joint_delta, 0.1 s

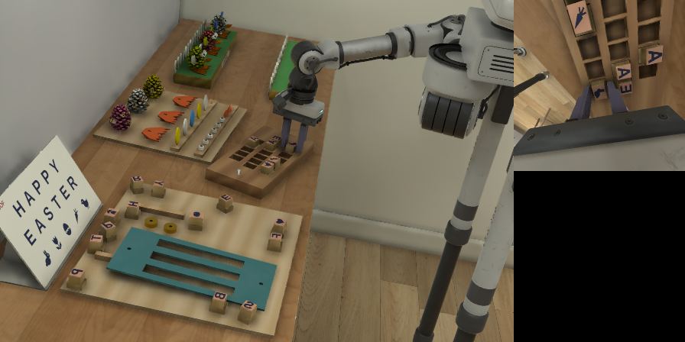R joints 102 96 -100 125 -91 78 -49, 538 -257 845, 1 0 -100, 95 -32 1, 30. Torso joints 631. Base. Camera 484 1402 1661, 7 -88 -48, -98 -15 13

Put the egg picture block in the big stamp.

R498505506498510506499505 B500500500
